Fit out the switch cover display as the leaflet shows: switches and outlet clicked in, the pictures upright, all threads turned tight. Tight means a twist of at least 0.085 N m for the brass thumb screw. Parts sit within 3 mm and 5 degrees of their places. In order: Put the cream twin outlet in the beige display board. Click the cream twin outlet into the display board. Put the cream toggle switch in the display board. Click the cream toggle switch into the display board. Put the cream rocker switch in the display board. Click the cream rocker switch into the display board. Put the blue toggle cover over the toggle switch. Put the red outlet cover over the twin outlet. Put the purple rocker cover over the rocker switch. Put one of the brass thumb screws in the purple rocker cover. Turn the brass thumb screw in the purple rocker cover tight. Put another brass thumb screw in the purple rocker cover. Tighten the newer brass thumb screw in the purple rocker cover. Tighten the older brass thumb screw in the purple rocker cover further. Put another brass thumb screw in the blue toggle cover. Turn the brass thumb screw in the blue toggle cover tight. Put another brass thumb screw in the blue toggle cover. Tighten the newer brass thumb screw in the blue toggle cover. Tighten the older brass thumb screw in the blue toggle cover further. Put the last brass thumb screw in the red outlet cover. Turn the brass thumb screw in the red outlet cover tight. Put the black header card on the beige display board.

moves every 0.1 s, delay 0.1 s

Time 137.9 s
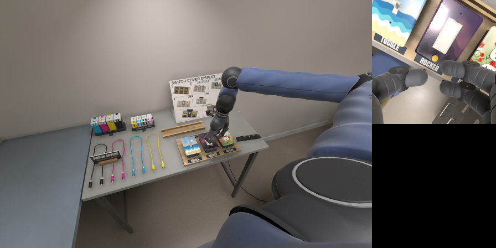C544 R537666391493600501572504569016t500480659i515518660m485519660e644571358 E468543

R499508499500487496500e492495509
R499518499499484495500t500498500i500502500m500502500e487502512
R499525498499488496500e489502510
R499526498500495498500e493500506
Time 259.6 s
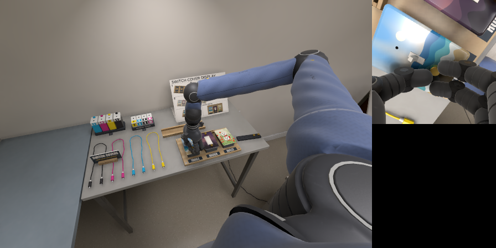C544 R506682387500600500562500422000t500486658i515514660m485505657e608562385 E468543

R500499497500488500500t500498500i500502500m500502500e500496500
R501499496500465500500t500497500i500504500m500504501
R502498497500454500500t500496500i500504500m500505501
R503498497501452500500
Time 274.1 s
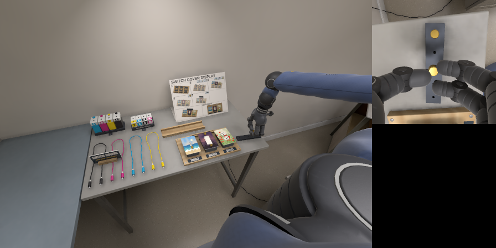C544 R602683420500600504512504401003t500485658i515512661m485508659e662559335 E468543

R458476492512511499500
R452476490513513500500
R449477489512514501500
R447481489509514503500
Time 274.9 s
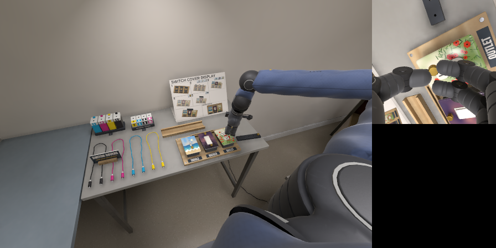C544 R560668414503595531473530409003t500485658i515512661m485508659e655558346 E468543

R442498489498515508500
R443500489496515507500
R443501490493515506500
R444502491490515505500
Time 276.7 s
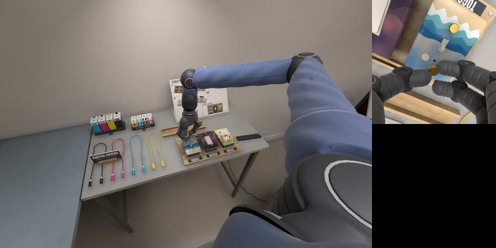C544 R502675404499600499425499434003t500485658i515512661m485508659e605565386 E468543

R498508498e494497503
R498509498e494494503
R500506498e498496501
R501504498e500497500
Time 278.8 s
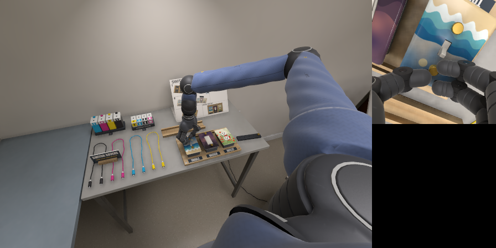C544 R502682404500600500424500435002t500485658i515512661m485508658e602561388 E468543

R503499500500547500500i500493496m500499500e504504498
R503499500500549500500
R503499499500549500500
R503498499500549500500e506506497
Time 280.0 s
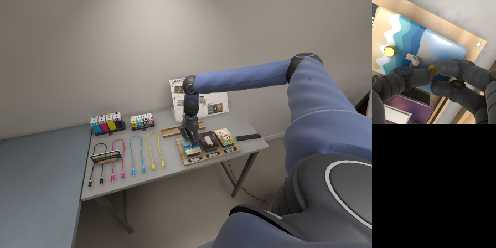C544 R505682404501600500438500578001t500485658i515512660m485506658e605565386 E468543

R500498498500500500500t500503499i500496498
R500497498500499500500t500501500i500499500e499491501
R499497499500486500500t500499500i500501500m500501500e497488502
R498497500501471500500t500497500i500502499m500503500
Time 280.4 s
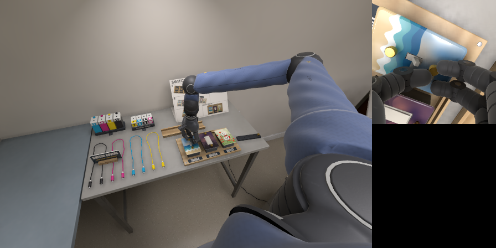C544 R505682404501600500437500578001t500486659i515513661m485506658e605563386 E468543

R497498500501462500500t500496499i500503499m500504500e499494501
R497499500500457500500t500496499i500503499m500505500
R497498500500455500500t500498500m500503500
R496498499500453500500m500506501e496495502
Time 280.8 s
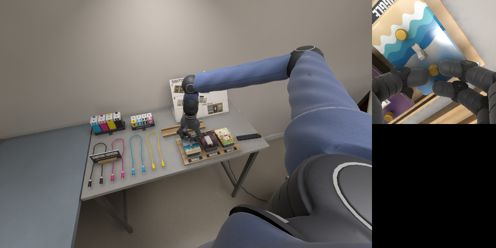C544 R504681405500600500407500536009t500481658i515516660m485510658e604559387 E468543

R496499498500451499500t500501500
R497498498501450499500t500501500m500505502
R497498497501450500500
R497499497500460500500t500506500i500495500m500496501e497497502
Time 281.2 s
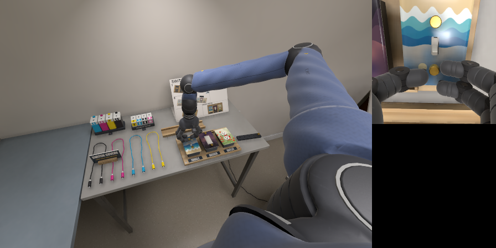C544 R503681405501600500406501465012t500481658i515517660m485515659e602557388 E468543

R498499498500480500500
Ri500495500
R500498498500500500500t500499500i500501500m500495500
Rm500495500
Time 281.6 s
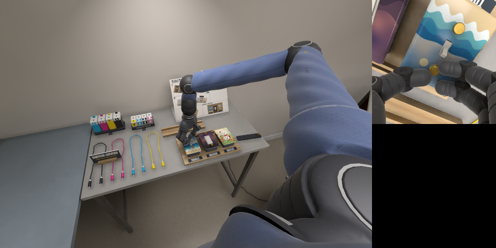C544 R502681404500600500426500433005t500486659i515514661m485512660e601556389 E468543

Rt500500499i500498499m500500499
Rt500504498i500495498m500499498
Rt500507497i500493497m500498498
R500498499500509500500t500507496i500493497m500496498
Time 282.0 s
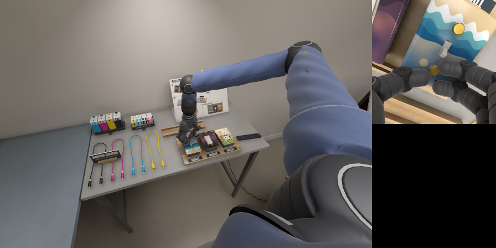C544 R502681404500600500425500433004t500485658i515514660m485509659e601556389 E468543

R501498500500528500500
R502498500500543500500t500506497i500493497e504506498
R503498499500549500500
R503498499500549500500m500499500e504504498
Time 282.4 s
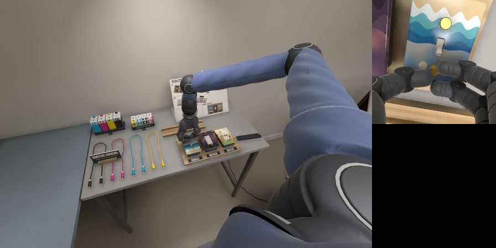C544 R503682404500600500406500465000t500487658i515514660m485506657e602558388 E468543

R503498498500549500500t500507497i500492497
R502498498500549500500
R502498497500549500500e504505498
R502499497500548500500
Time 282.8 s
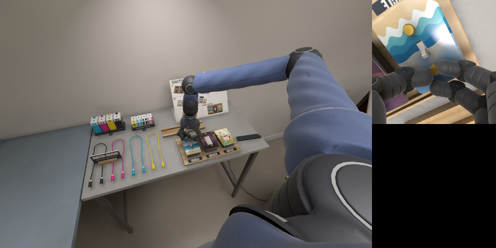C544 R504682404500600500407500537000t500487658i515513661m485505657e604561387 E468543

R501499497500537500500t500503498i500496498
R500499498500519500500t500499500i500499500
R499499499500495500500t500498500i500501500m500502500e500499500
R497499500500471500500t500497500i500503500m500503500e496496502
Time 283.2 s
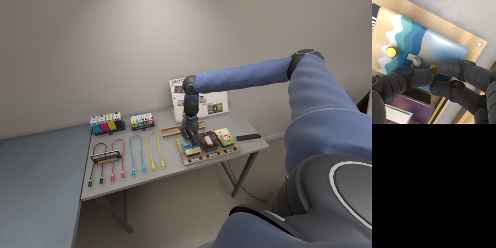C544 R505682404500600500438500579000t500487659i515514661m485505657e605562387 E468543

R496499501501457500500t500497500i500504500m500505500
R496499500501453500500t500496500i500504500m500508501
R497498500500452499500t500497500i500501500m500508502e496496502
R497498499500452499500i500500499m500507502
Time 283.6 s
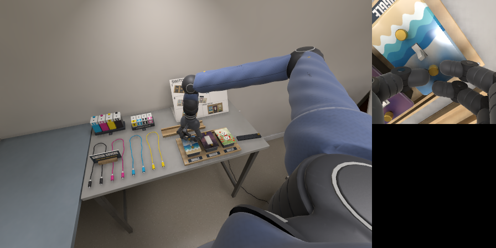C544 R504681404500600501406500535008t500482659i515517661m485510657e604560387 E468543

R496498498500451500500t500500499e496494502
R497499497500451500500t500501500e496495502
R497498497501451500500
R497498497501461500500t500506501i500495500m500496501
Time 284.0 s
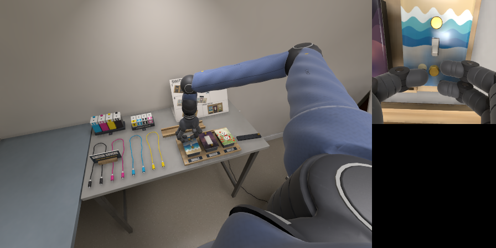C544 R503681404500600500407500463013t500481658i515517660m485516659e602557388 E468543

R498499498500481500500t500505500
Rt500505500i500495500
Rt500499500i500500499m500495500
Rm500495500
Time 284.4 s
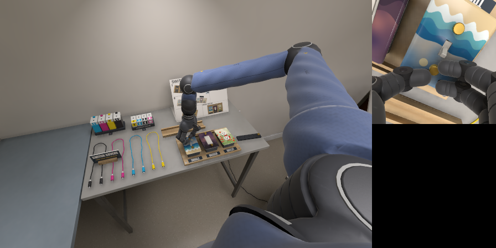C544 R502681404500600500426500433006t500485659i515514661m485513660e601557389 E468543

Rm500495500
Rt500503498i500497499m500499499
R500498499t500506497i500495499m500499498
Rt500505498
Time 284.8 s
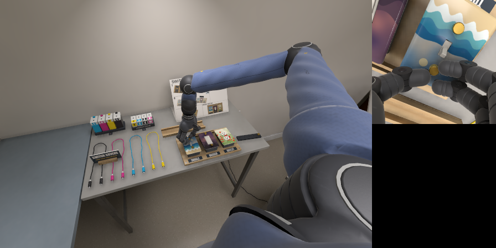C544 R502681404500600500425500433004t500484659i515515660m485508660e601557389 E468543

Rt500503499
R500498499500511500500t500503499i500495498
R501498499500530500500e501502500
R503498500500544500500t500504498i500495498
R503498499500549500500i500494498m500499500
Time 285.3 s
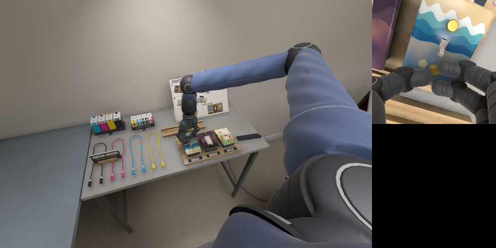C544 R502681404500600500413500450002t500486659i515513660m485508658e601557388 E468543

R503499499500549500500t500505497i500494497m500498499e504506498
R503498498500549500500t500506497i500493497
R503498497500549500500t500507496i500493496m500498499
R502498497500548500500e504505498
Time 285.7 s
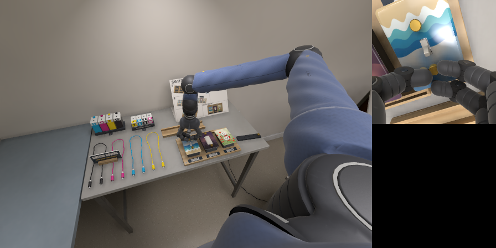C544 R504682405500600500402500521001t500486659i515513660m485506658e603560387 E468543

R502498496500547500500
R501498497500536500500t500503499i500496499
R500498498500517500500t500499500i500500501m500501500
R498498499500493500500t500498500i500501500m500502500
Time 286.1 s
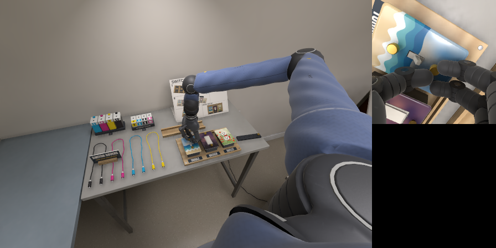C544 R505682404500600500435500576000t500487658i515513660m485505657e605562387 E468543

R497499500500469500500t500497499i500503499m500504500e496495502
R497499500500456500500t500496499i500504499m500505500
R496498500501453500500t500496500i500504500
R496498500501452500500i500502500m500503500
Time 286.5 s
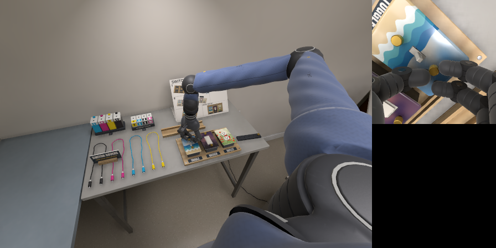C544 R504682404500600500413500549006t500483658i515516660m485508657e604560387 E468543

R496498499500451500500t500499500m500505501e496494502
R497498499500451499500i500499500m500505502
R497498498501451499500t500501500m500505502
R496499497500451500500e496497502
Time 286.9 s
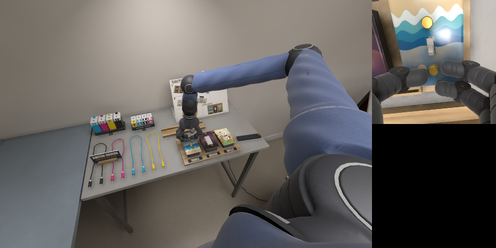C544 R503682405500600500402500479012t500481658i515518660m485513658e602558388 E468543

R497498497500463500500m500502501
R499498498500483500500
hold
hold
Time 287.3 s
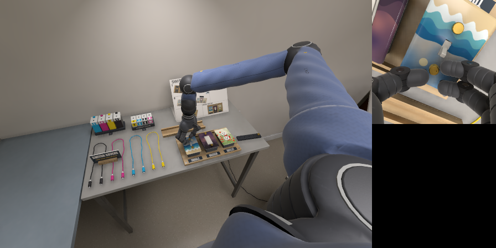C544 R502681404501600500426500433012t500482658i515517660m485516660e601556389 E468543

Rt500501500i500499499m500499500
Rt500505500i500495499m500495500
Ri500495500
Rt500504500i500495500m500495500
Rt500499500i500501500m500495500
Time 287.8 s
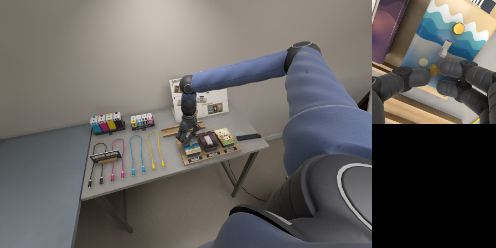C544 R502681404500600500426500433006t500485659i515514660m485513660e601557389 E468543

hold
Rt500500499i500499499m500501500
Rt500504498i500496499m500500499
Rt500506497i500493498m500498498
Rt500507496i500493497m500495497
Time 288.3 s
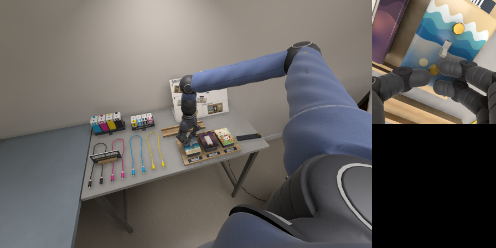C544 R502681404500600500426500433005t500485658i515514660m485510660e601557389 E468543

Rm500496498
R500498499501513500500t500506497i500493497m500497499
R501498500501533500500t500506497
R503498500500545500500
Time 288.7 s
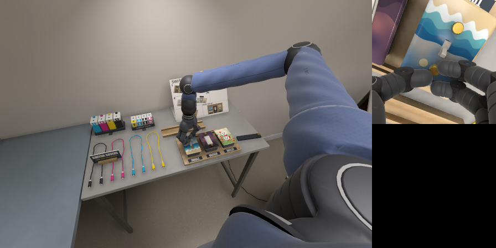C544 R502681404500600500421501439001t500487658i515513660m485506657e601557389 E468543

R503498499500548500500t500507497i500493497m500499500
R503498498500549500500i500492497e505501498
R503498498500549500500
R502498497500549500500
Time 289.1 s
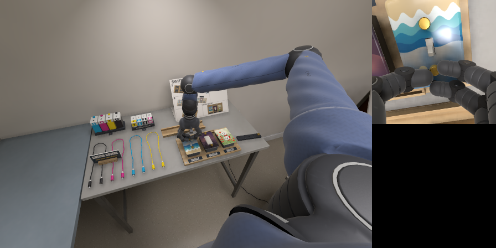C544 R503681404501600500400501495000t500487658i515513660m485505657e603559388 E468543

R502499497500548500500e504505498
R502499497500547501500t500506497
R501499497500534500500t500503499i500497499
R500499498500515500500t500499500i500501500
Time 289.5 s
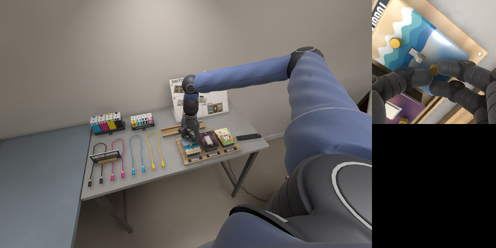C544 R505681404500600500428500569000t500487658i515513661m485505657e605561387 E468543

R498499499500490500500t500498500i500502500m500502500
R497499500500468500500t500497500i500503500m500504500e498497501
R496499500500456500500t500496500i500504500m500505500
R496498500501452500500t500496500m500509502
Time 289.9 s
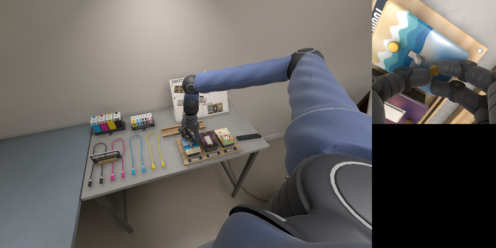C544 R505682404500600500422500563003t500485659i515515661m485506657e604561387 E468543

R497499499501452500500t500496499i500501499m500508502e496495502
R497498499500452499500m500507502
R496498499500451499500t500501500
R496498498500450500500m500502501
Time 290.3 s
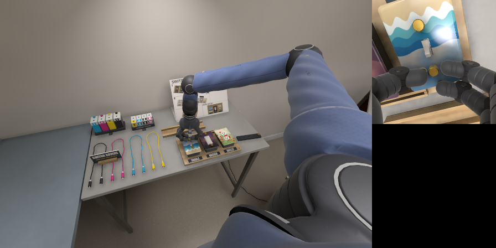C544 R503682404500600500400500505013t500480658i515518660m485514659e602558388 E468543

R497498497501451500500t500503501i500498500m500499501e498495501
R498498497501466500500t500506500i500495500m500496501
R498498498500485500500
Rt500505500i500495500m500495500
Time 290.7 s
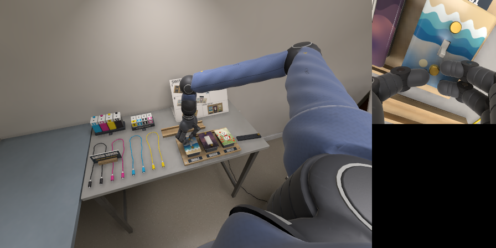C544 R502681404500600501424501435010t500483659i515516660m485515660e601557389 E468543

Rt500499500i500500499m500495500
Rm500495500
Rt500501498i500498499m500499499
Rt500505497i500495498m500499498
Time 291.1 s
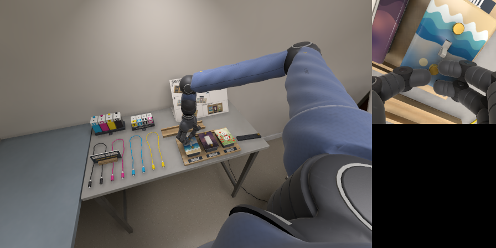C544 R502681404500600500426500433005t500484659i515514660m485509660e601557389 E468543

R500499499500501500500t500508496i500493498m500497497
R501499499500515500500
R502498500500534500500
R503498500500546500500i500493497m500498499
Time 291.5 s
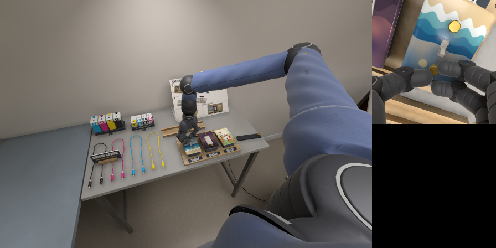C544 R502682404500600500416500446001t500487658i515513660m485506658e601557388 E468543

R503498499500549500500t500506497e504504498
R503498498500549500500t500507497
R502498498500549500500e504504498
R502498497500549500500
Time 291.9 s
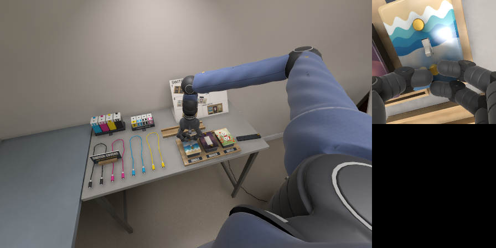C544 R504682404500600500401500516000t500487658i515513660m485505657e603560388 E468543

R502498496500548500500
R501499496500546500500t500505497e504505498
R500498497500532500500t500502499i500497499e502502499
R499498498500513500500t500499500i500501500m500501500
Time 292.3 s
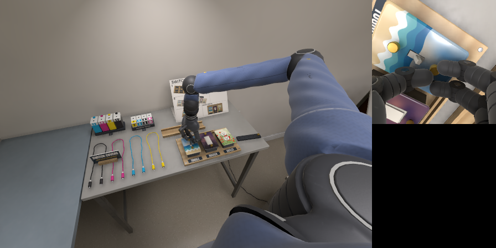C544 R505682404500600500433500575000t500487658i515513660m485505657e605562387 E468543

R498499499500488500500t500498500i500502500m500502500
R497499500501466500500t500497500i500503500m500504500e498497501
R496499500501454500500t500496500i500504500m500505500
R495498500500452499500t500496500
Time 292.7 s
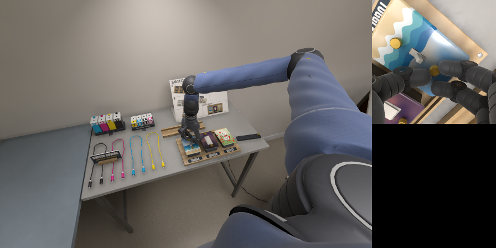C544 R504682404500600500416500554005t500484659i515516661m485507657e604561387 E468543

R496499500500452499500i500501499e494496503
R496498499500452500500e496493502
R497498498501451500500i500499500m500503501
R497498497501450500500m500505502
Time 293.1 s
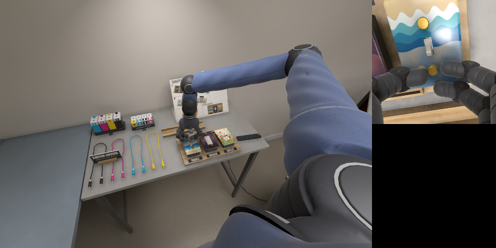C544 R503682404500600500401500485010t500481659i515518660m485511657e602559388 E468543

R497498497500452500500t500504500i500498500m500501503
R497498498500467500500t500506500i500495500m500498502e498496501
Ri500495500
Rt500499500i500495500m500495500
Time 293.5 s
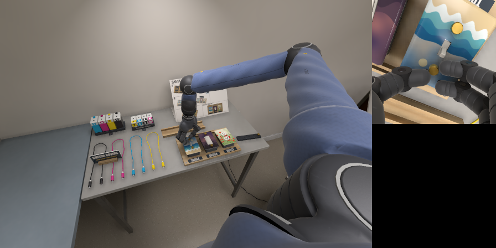C544 R502682404500600500425500433006t500485659i515515660m485512660e601557389 E468543

R500499498500500500500t500499500i500500499m500495501
Rt500502499i500498499m500499500
Rt500506497i500497498m500499498
hold
R500498498500501499500i500496499m500499499
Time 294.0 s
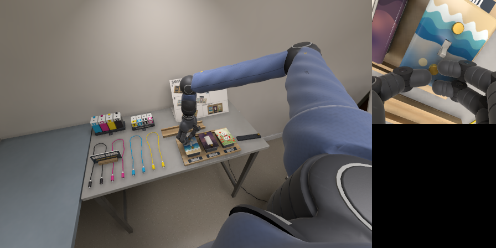C544 R502682404500600500426500433003t500486658i515514660m485508659e601557389 E468543

R501498499500517500500
R501498500500536500500t500504498i500495498m500499500
R503498499500547500500t500505498
R503498499500549500500t500506497i500494497m500498499e504505498
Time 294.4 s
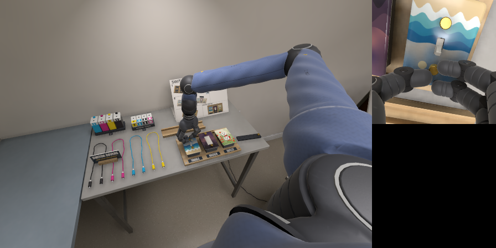C544 R503682404500600500407500463001t500486658i515513660m485507659e601558388 E468543

R503498498500549500500i500494497
R503498497500549500500i500493497m500498499e504504498
R502498497500549500500t500507496m500498499
R502498496500548500500
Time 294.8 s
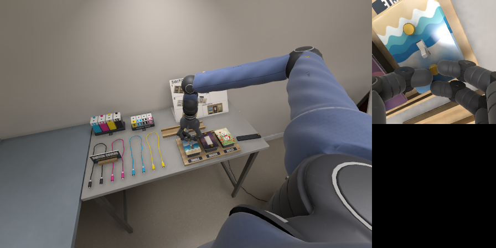C544 R504682404500600500406500535000t500487658i515513660m485506658e603560387 E468543

R501498496500545500500t500506497i500494497e504504498
R500498496500530500500t500502499i500498499m500501500e502501499
Rt500499500i500501500
R497498499501486500500t500497500i500502500m500503501
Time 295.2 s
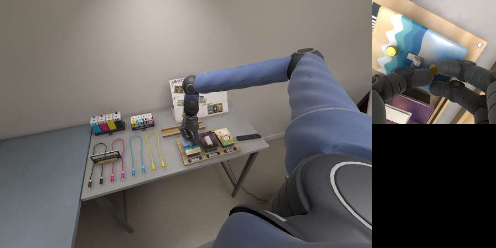C544 R505682404500600500437500578000t500487658i515514661m485505657e605561387 E468543

R496498500501464500500t500496500i500503500m500504501
R496498500500454500500t500496500i500504500m500505501e496496502
R496499500500452500500t500497500i500502500m500504500e496495502
R496499500500452500500t500498500e496495502
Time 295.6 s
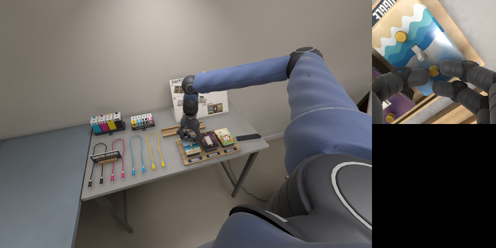C544 R504682404500600500407500537008t500482659i515517661m485509658e604560387 E468543

R497498499501451499500t500498499
R497498498501451499500t500500499
R496499497500451500500t500501500m500504501
R496498497500453500500m500505501e496496502
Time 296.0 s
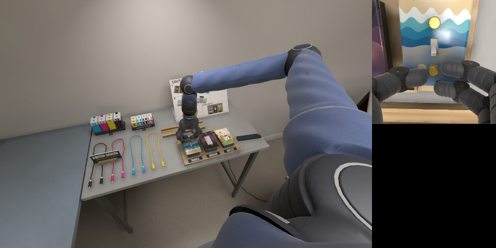C544 R503682404501600500406501465011t500481658i515518661m485511658e602559388 E468543

R498498498500469500500m500505502e497495502
R499498499500488500500
Rm500502501
hold
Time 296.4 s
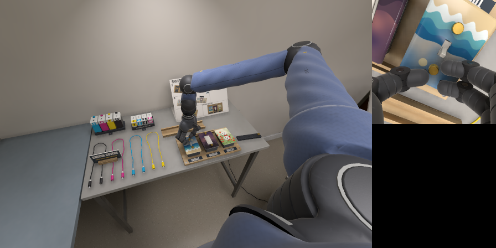C544 R502681404500600500426500433012t500482658i515518661m485516660e601556389 E468543

Rt500504500i500496499m500497500
Rt500505500i500494499m500495500
Rt500505500
Rt500499500i500495500m500495500
Ri500501500m500495500
